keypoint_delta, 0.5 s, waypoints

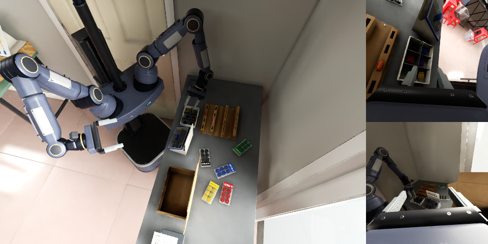R -308 738 376, 92 16 35, 34 12 -93, 110. L 6 1054 723, -45 73 -52, -89 -44 14, 51. Base. Camera 1131, -3 87 50, 100 4 0

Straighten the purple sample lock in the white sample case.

R500500500 L500494500503502500495498501 B500500500
